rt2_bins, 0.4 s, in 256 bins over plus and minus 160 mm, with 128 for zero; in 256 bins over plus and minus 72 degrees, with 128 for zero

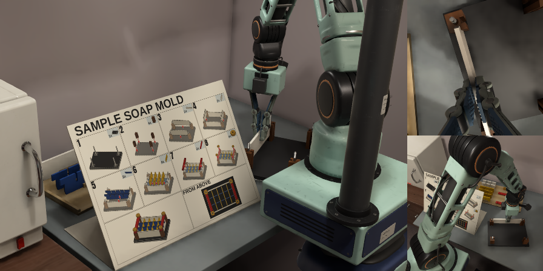R 404 -206 80, 0 1 -100, -93 -38 0, 5. Base. Camera -543 996 796, 62 -65 -43, -71 -70 3

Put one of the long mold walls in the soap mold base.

0 128 129 120 128 128 128 255 128 128 128
